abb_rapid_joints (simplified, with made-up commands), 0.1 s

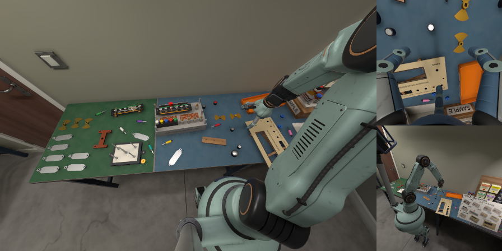R joints 29 23 121 19 28 -15, 393 -183 124, 14 6 -99, 86 -51 9, 125, tips 0 -70 146, 61 35 147, -61 35 147. Torso joints 318. Base. Head -5 60. Camera 35 205 713, 50 -4 -87, -9 -100 0
MoveAbsJ [28.8,22.8,121.2,19.4,28.5,-15.1], v10, fine, tool0;
g_MoveTo 124.7;
Set_thumb [0.0,-70.3,146.4];
Set_index [60.9,35.4,146.6];
Set_middle [-61.0,34.9,146.9];
Set_torso [317.9];
Set_base [0.0,0.0,0.0];
Set_head [-5.0,60.1];

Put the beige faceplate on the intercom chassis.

MoveAbsJ [37.5,25.6,120.4,24.0,26.1,-19.2], v400, fine, tool0;
g_MoveTo 124.8;
Set_thumb [0.0,-71.0,146.1];
Set_index [60.9,35.5,147.0];
Set_middle [-61.4,35.0,146.8];
Set_base [0.0,-0.1,0.0];
Set_head [-5.2,59.9];
